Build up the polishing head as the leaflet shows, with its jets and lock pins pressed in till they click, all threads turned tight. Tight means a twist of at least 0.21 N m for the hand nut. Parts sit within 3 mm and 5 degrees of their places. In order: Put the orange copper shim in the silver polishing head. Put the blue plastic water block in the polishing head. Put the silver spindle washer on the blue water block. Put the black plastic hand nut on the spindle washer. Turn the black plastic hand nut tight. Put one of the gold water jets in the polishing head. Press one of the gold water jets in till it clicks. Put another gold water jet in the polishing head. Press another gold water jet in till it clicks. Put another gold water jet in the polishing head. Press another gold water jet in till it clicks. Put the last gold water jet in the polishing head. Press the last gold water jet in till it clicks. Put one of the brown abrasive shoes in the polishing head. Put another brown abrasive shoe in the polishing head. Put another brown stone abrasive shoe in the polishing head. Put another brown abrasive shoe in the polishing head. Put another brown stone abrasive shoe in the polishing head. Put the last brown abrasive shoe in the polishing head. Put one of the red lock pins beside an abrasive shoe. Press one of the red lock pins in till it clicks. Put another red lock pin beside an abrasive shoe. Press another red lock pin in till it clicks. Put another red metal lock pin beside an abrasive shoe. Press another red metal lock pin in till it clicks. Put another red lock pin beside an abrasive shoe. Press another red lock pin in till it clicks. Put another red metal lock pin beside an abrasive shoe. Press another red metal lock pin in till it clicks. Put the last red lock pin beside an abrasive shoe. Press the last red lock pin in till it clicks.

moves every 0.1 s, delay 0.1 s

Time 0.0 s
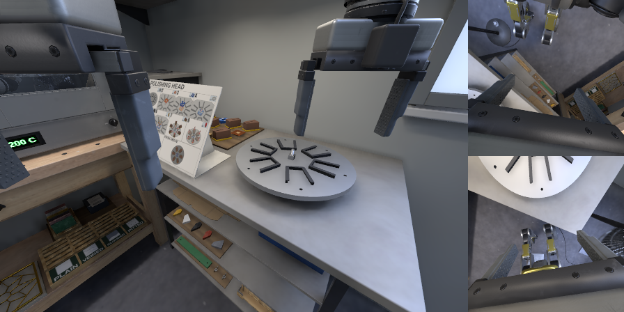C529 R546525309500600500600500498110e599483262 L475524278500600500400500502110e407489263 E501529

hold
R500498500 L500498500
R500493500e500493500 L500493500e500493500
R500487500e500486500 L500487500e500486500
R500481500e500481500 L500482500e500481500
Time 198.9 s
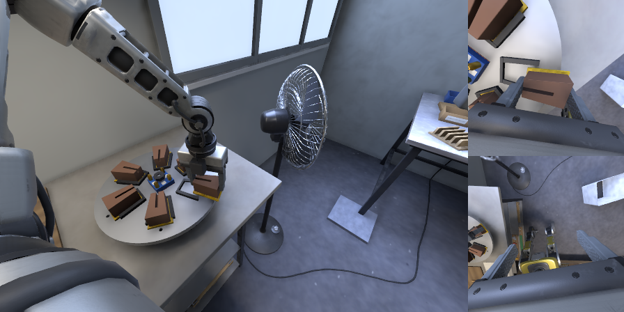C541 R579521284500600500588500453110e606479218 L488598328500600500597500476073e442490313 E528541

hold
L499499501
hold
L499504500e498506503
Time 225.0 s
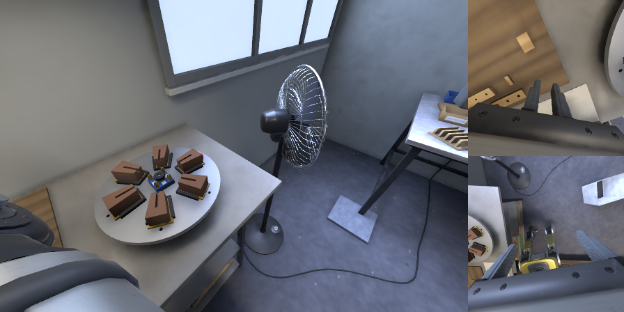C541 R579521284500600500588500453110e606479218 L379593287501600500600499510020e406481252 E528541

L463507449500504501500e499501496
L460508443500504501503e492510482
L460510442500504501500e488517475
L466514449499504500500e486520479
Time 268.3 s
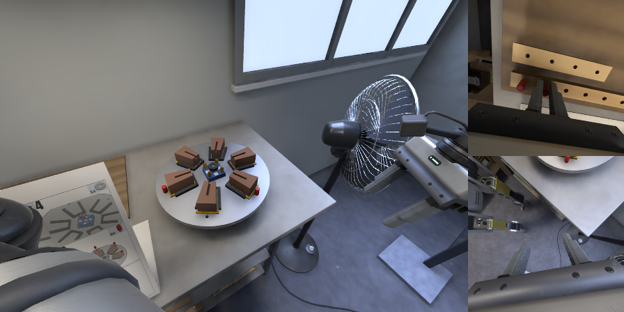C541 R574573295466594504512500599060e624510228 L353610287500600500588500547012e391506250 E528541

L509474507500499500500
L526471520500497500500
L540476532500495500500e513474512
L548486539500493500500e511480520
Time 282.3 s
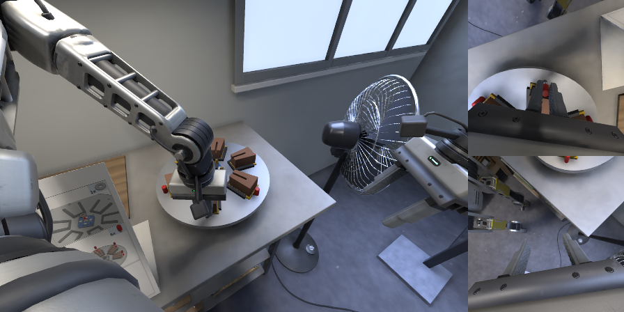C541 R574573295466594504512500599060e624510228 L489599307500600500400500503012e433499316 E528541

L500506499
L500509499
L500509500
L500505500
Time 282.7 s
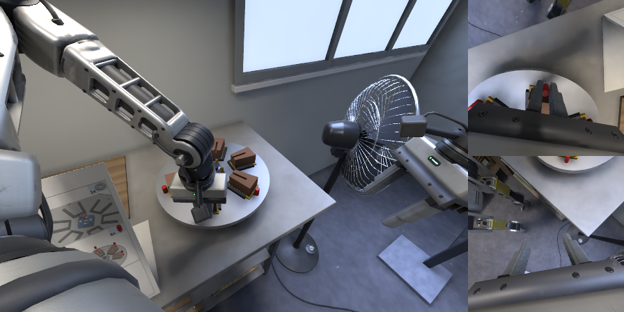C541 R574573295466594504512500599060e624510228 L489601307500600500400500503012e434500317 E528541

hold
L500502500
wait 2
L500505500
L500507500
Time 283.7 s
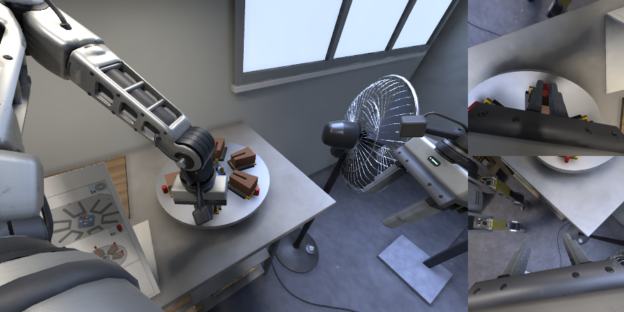C541 R574573295466594504512500599060e624510228 L489603307500600500400500503022e436501318 E528541

hold
L500498500
L500489500
L500482500
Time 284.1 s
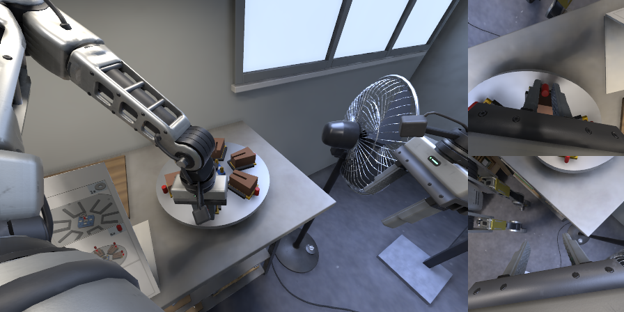C541 R574573295466594504512500599060e624510228 L489602307500600500400500503021e435501318 E528541

L500486500
L500494500
L500499500
hold
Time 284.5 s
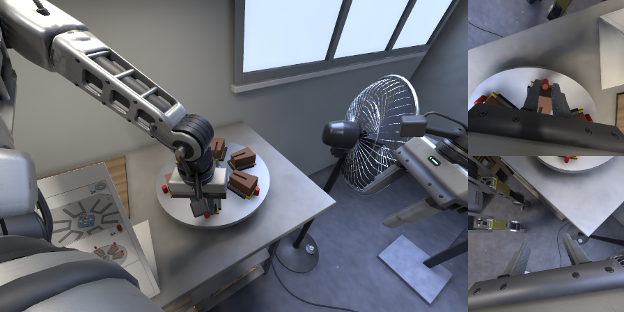C541 R574573295466594504512500599060e624510228 L489597307500600500400500503021e433499315 E528541

L500500500500500500479
L500500500
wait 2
L500501500
L500507500
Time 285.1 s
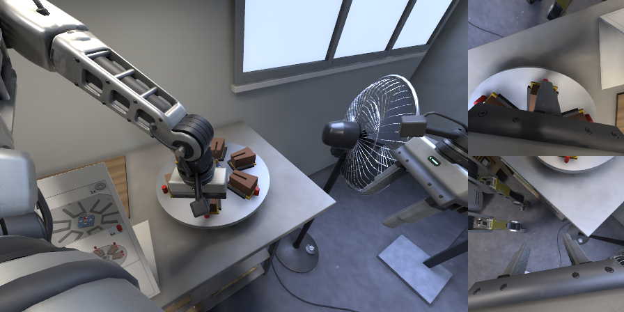C541 R574573295466594504512500599060e624510228 L489597307500600500400500503000e433499316 E528541

L500513500
L500515500
L499518500
L499515500
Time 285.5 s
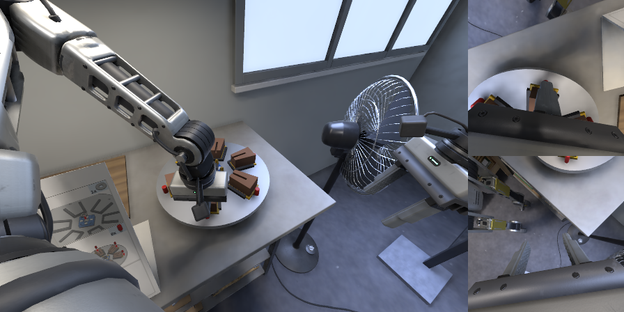C541 R574573295466594505512499599060e624510229 L489600308499600501400499503000e435500317 E528541

L499515500
hold
hold
L499504500
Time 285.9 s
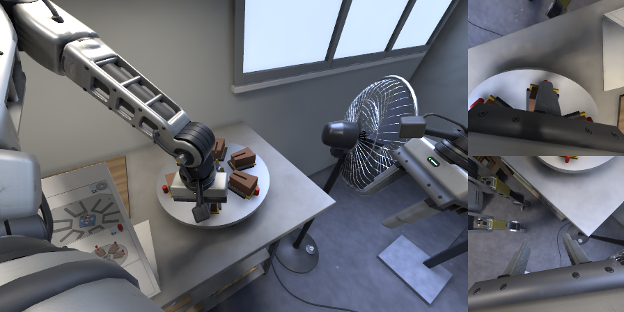C541 R574573295466594505512499599060e624510229 L489600308499600502400499503000e435500318 E528541

L500491501498500499531
L503469507
L506448513500500500540
L509441518500500500540
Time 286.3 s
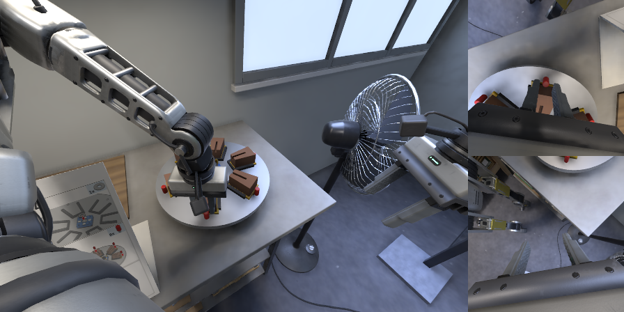C541 R574573295466594504512500599060e624510228 L490591309500600500400500503045e429495312 E528541

L510443520500500500540
L509454519500500500539
L507467515
L504484509
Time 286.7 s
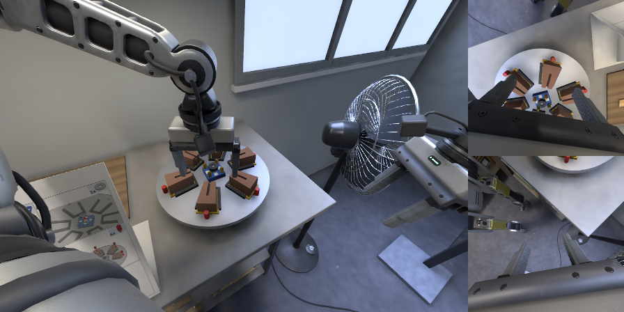C541 R574573295466594504512500599060e624510228 L494571317500600500400500503110e426491307 E528541

hold
hold
hold
hold
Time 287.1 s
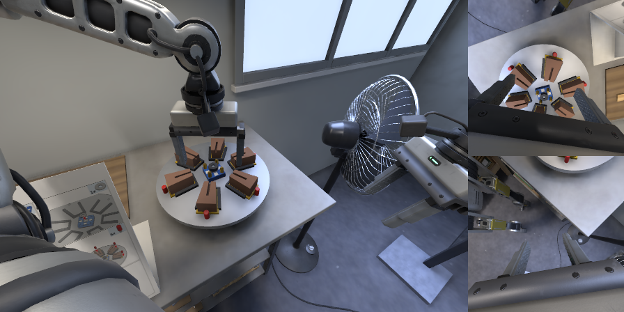C541 R574573295466594504512500599060e624510228 L495567319500600500400500503110e427490306 E528541

hold
hold
hold
hold
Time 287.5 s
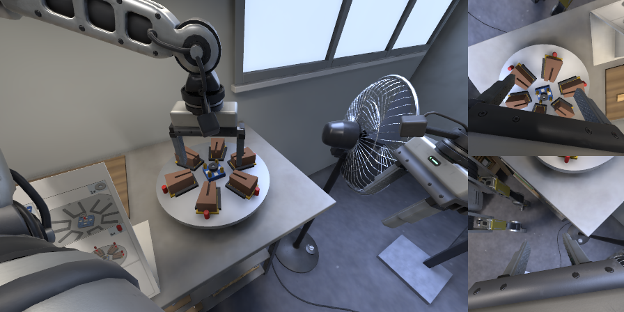C541 R574573295466594504512500599060e624510228 L494567319500600500400500503110e427490306 E528541

hold
hold
hold
hold
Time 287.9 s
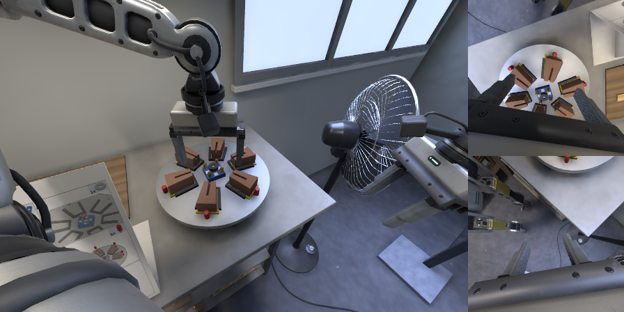C541 R574573295466594504512500599060e624510228 L494567319500600500400500503110e427490306 E528541

done
